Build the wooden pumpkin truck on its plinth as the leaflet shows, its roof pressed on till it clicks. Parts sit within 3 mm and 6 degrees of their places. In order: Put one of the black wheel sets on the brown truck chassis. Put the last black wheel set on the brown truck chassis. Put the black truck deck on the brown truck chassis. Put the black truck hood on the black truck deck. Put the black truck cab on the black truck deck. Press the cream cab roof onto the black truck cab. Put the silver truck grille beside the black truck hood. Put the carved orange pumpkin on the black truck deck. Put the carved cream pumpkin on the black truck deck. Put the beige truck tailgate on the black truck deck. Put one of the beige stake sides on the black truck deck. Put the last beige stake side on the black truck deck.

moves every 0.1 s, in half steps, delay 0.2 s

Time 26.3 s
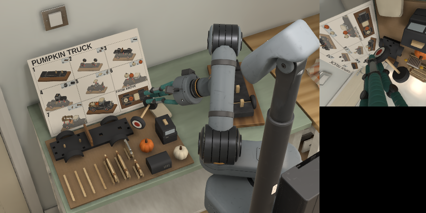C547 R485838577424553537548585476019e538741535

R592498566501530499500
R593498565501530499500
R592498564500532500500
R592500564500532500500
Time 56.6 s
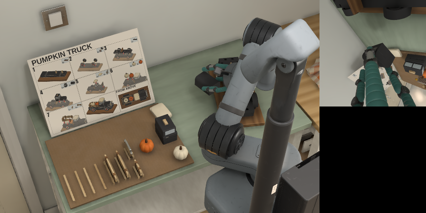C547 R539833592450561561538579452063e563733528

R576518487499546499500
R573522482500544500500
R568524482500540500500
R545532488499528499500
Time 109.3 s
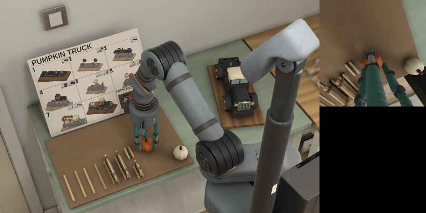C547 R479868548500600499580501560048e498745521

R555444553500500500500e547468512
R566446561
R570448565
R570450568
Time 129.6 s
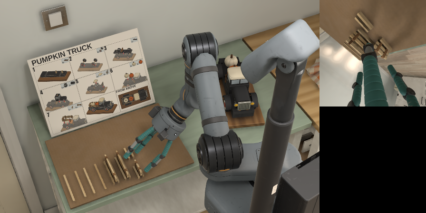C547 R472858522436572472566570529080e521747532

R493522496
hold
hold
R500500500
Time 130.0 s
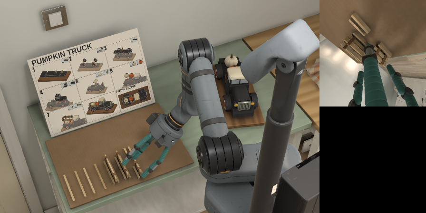C547 R470864521436572472566570528077e519753533

hold
R500502500501498501473
R499504501
R497504500
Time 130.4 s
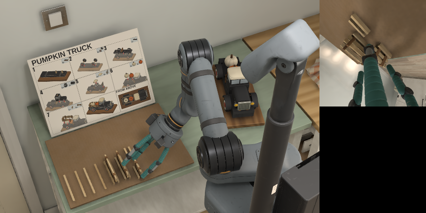C547 R470865521436572472566570528077e518753533

hold
hold
hold
R500492500
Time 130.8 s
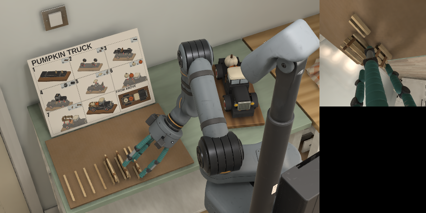C547 R469865521436572472565570530066e518754534

R501472499
R501452504500502500500
R503438517500506500500
R513434538499512499500
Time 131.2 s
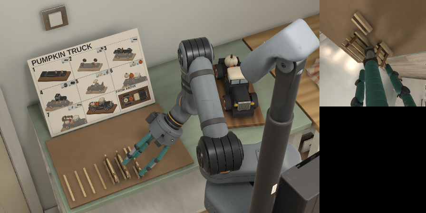C547 R469863521436572472565570529065e519751532

R529436562497520500500
R545446580499528501500
R557460591500534503500
R562470594499538501500
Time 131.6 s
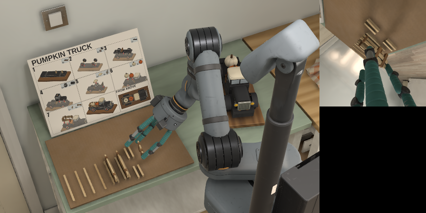C547 R474848531434572480569569521065e523738529

R564476595500538500500
R565478597500540500500
R567480595500540500500
R567482595500540500500
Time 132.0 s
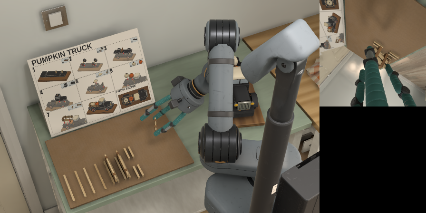C547 R487841551430572499572570501065e535733530

R567484595500540500500
R567484595501540499500
R567482595501538499500
R567482592501538499500
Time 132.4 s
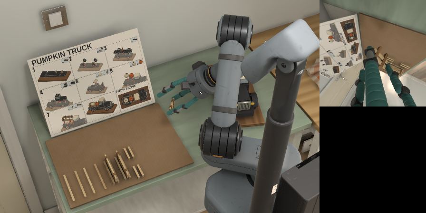C547 R501837571433572519569570480065e544731532

R567482595501540501500
R567482595501540501500
R567484595501538499500
R565484594501538499500
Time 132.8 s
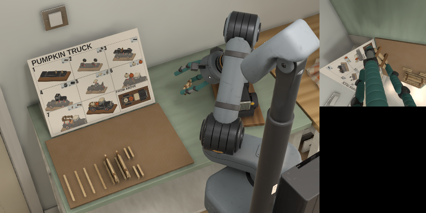C547 R516834592441572537560570461065e549730534

R565484594501540499500
R565484594501540499500
R565484594503540500500
R565486597503540500500
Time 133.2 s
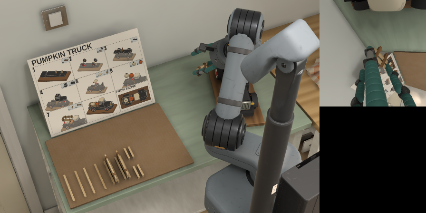C547 R528831610452572550549569447065e552731538

R565490597501540499500
R564494592501538499500
R562500591503538500500
R558514584503536500500
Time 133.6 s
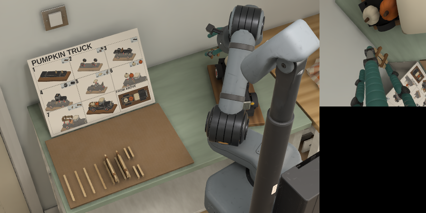C547 R544828633471572563530569434065e554733544

R554530577501532499500
R543550562501526499500
R529568542501518499500
R513572524501510499500
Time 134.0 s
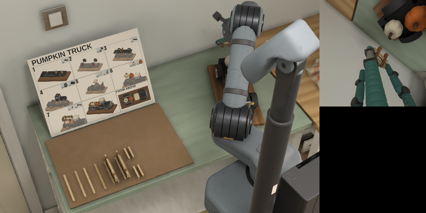C547 R557832650488572568513569429065e556739554

R504560510501504499500
R499540501
R499520499
hold
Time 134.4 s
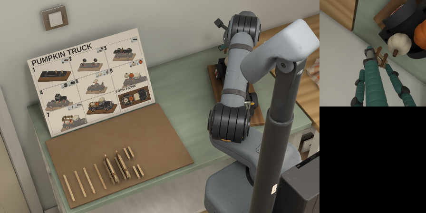C547 R560846655492572569508569428065e556753560

R499500499500500500500
hold
hold
hold
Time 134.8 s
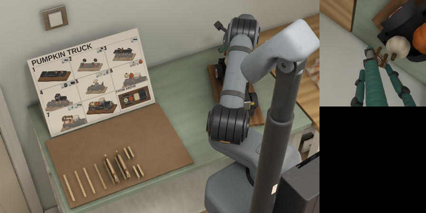C547 R560847655492572569508570429065e555755560

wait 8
R501502499
R501504496
R501506493
R503506491501502499500
R503508491
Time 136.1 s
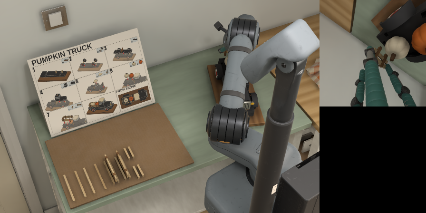C547 R560848654492572569508570429065e555756559

R501508493
R501508496
R501510499
R500510500
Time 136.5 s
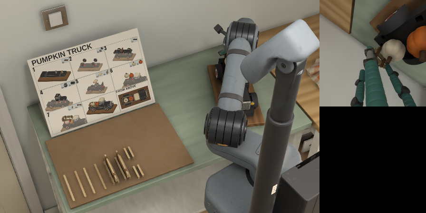C547 R560849652493571570508570429065e554757558

R500510500
R501512499
R501512499
R500510500
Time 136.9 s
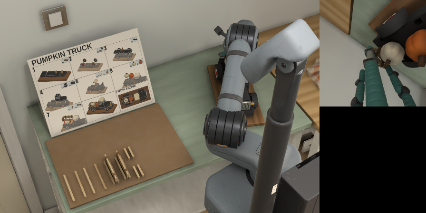C547 R560851652493572570508570429065e554759558

R500510500
R500508500
R500504500
hold
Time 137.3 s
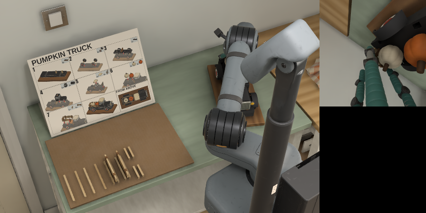C547 R560854652493572570508570429065e554761558

hold
hold
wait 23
R500502500500500500511
R500500500
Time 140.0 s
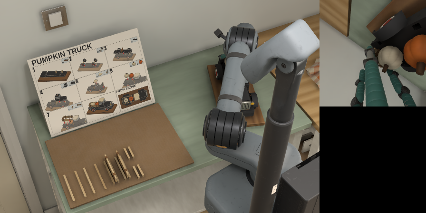C547 R560854652493571570508570429065e554762558

R500496500
hold
R501494499
R501480493
